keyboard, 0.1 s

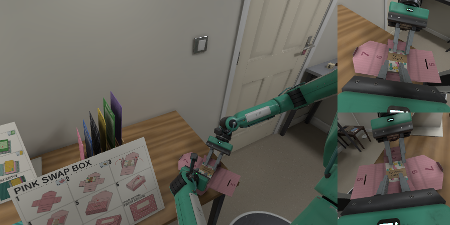R 184 749 555, -45 60 -66, -83 0 56, 30. L 135 749 513, 44 61 65, 83 0 -56, 30. Base. Camera 781, -1 62 78, 100 1 0

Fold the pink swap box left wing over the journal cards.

R> x1 L> a5 r10 s4 k2 j1
